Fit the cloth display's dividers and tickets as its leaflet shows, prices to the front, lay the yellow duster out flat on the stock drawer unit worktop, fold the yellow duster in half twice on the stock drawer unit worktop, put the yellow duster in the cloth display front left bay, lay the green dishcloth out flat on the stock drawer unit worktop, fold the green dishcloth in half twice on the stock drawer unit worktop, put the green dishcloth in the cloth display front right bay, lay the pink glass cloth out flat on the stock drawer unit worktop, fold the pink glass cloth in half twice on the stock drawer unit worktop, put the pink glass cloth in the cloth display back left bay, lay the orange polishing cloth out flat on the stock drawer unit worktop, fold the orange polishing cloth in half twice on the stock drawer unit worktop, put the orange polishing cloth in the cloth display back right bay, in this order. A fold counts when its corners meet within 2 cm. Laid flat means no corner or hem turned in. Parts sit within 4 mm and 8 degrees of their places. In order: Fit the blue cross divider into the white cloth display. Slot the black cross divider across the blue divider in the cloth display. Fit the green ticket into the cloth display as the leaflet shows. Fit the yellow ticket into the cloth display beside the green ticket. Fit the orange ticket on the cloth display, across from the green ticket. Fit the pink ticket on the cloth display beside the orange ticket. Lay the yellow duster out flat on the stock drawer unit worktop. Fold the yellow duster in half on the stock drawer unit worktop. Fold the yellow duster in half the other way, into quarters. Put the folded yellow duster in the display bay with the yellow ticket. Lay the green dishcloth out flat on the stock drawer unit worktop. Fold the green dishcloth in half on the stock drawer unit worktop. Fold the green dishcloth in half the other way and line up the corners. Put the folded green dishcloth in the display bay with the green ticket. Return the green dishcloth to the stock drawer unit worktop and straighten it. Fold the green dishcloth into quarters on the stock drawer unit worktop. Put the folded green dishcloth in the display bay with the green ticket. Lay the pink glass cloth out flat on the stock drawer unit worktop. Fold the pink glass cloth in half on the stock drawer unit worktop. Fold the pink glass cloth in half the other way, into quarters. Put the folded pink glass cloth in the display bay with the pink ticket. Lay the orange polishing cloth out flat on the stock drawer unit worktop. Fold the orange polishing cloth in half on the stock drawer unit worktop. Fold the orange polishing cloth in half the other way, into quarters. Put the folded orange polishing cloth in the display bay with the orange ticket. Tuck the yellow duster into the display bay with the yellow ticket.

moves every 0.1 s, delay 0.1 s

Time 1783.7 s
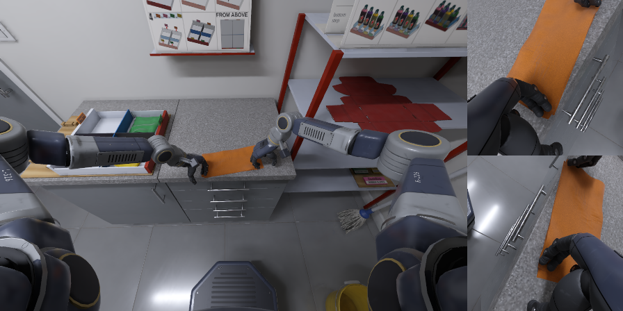C552 R535654357530595498405530507050t515514624i524580625m507579625r490540566l479539559e593572306 L464655341505596474452479415044t515483625i523423625m506424625r490460566l479461560e395556295 E500552

Ri499500500 Lm500499500
L501500498
R500500499 L502500498
L503500499
L503500499
Ri501499501 L503500499m500498501
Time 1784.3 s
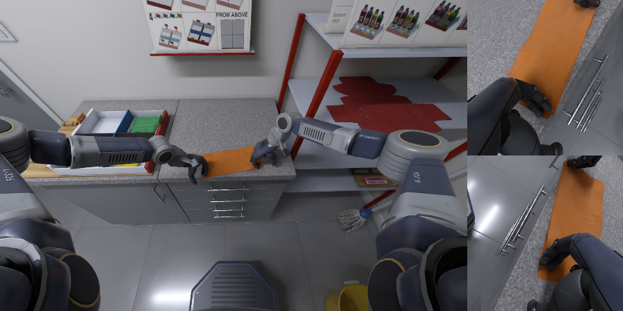C552 R535654357530595498405530507050t515514624i523580625m507579625r490540566l479539559e593572306 L465655341505596474452479415044t515483625i523423625m506424625r490460566l479461560e396556296 E500552

Rm500501500 L503500499
L503500499
L503500499m500498501
L503500499
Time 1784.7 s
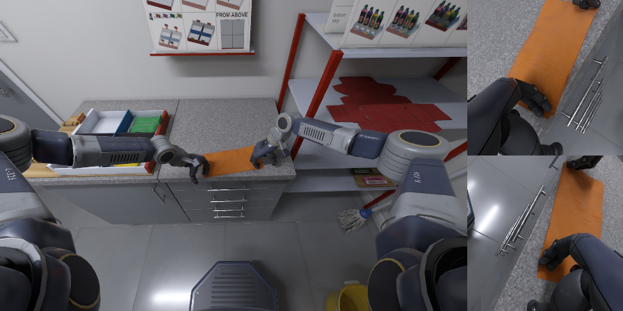C552 R535654357530595498405530507050t515514624i524578626m507579625r490540566l479539559e593572306 L466655341505596474452479414044t515483625i523423625m506424625r490460566l479461560e397556296 E500552

Ri500501500
Lm500497501
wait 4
Ri499501499
hold
hold
Ri500501500 Lm501496501
L500499499m501497501
R500495499 L500495499
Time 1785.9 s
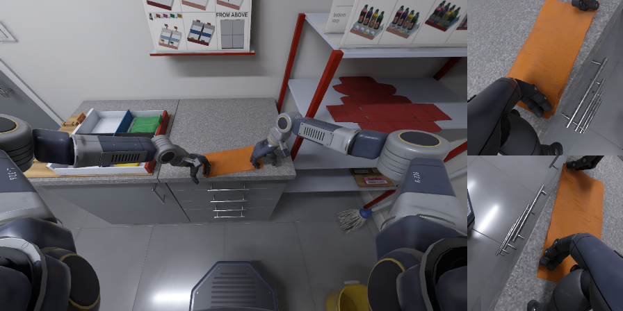C552 R535654357530595498405530507050t515514624i523579625m507579625r490540566l479539559e593572306 L466655342505596474452479415044t515483625i523423625m506424625r490460566l479461560e397556297 E500552

R500490499t500499500i500501500 L501491499t500499500m500499501
R501488499500502503500 L502488501502502500500i500501500m499502500
R501488498501504507500t500498500m500502500 L503488503504504499500i500502500m499504499
R501490498502506510500 L505489505505505499500t500495500i500503500
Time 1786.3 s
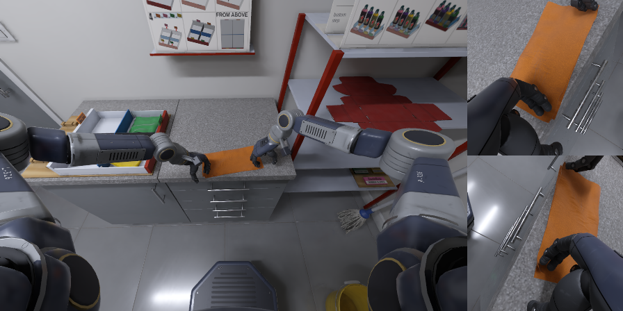C552 R535650357527596497404527509051t514514624i523580625m507580625r490540566l479539559e597571303 L467651342505597476451481415044t515482625i523424625m506422626r490460566l479461560e396554295 E500552

R501492498503507511500t501498500i500502500m500502500 L506491506506505499500t500498500m500503499
R500494498503507512500 L506492507506506499500t500495499i500502499m500503499
R500494498503507512500t500498500m500502500 L505493507506506499500t500500499i500501500m500502500
R500494498503507512500e513511484 L504493507507506499500t500501500
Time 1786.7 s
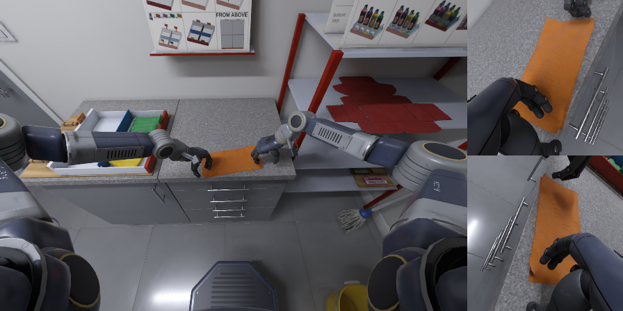C552 R534647357513599499402513518055t515512624i523582625m507582625r490540566l479539559e602575298 L469647345504598482444488418038t515479624i523426625m506426625r490460566l479461560e395554295 E500552

R501494498502507512500t500498500i500502500m500502500 L504493507507506499500t500501500i500501500
R500494497502507512500 L505492507506506499500t500496500m500501500
R500494498503507512500t500498500i500503500m500502500 L505492507506506499500t500499500
R500496497504507512500t500498500 L505495506506506499500t500496500i500502500m500503500
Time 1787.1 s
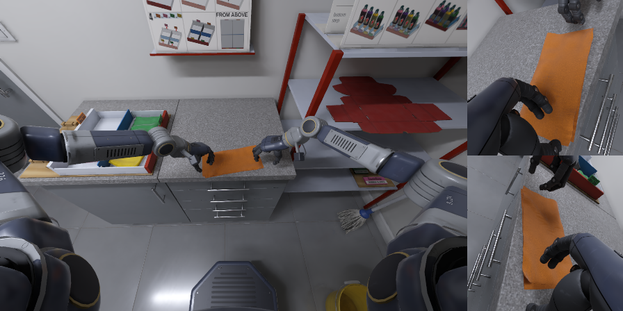C552 R533644356492600503405492530059t515510624i523584625m507584625r490540566l479539559e609582288 L471644350505600493436497423035t515477624i523428625m506427625r490460566l479461560e395554295 E500552

R501498496505507511500t500497500i500502500m500502500 L506497505505505499500t500501500i500501500m500501500
R501499497505506511500 L506498505504505499500t500496499i500501500m500502499
R500500497505506511500t500498500i500502500m500502500e503523478 L505498505503505499500t500501500i500501500m500501500
R500500496506507511500e501523476 L505499505503505499500t500497500m500502500e501508501
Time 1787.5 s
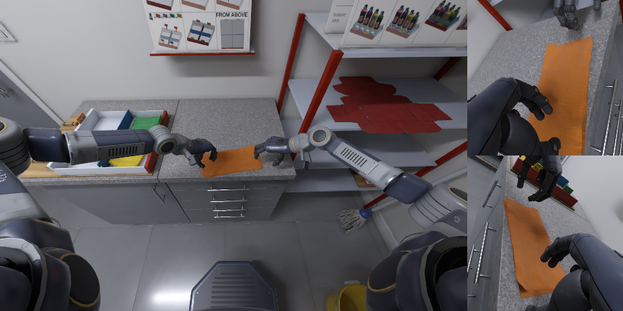C552 R533643356476596511412473538064t515507624i523586625m507586625r490540566l479539559e612592278 L473643353506600499430503429031t515475624i523429625m506430625r490460566l479461560e395557295 E500552

R500500496506507511500t500498500i500502500m500503500e498525474 L505499505504505499500t500501501m500500501e501507501
R501500496506506512500t500498500e494527474 L505498505504505499500t500497500i500501500m500501500e501509501
R500500496505506511500t500498500i500502500e491528475 L505498504504505499500t500501500e500511500
R500500498504506509500e491522481 L504498503503504499500e500510500
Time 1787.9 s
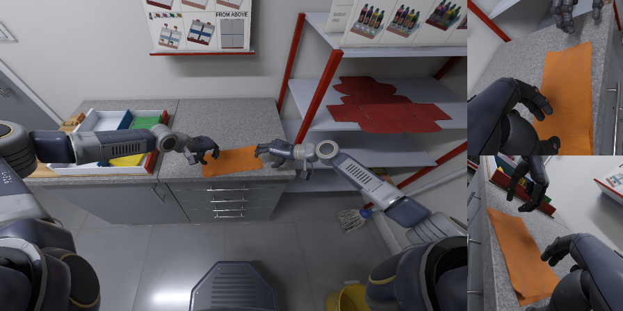C552 R533643355461589522422455544068t515505624i523588625m507589625r490540566l479539559e610603266 L476642356507600504424508435029t515474624i523430625m506431625r490460566l479461560e395560295 E500552

R500500498503504506500e492515487 L502499502502503499500e500507500
R500500498502502503500 Le500505500
hold
L500499499
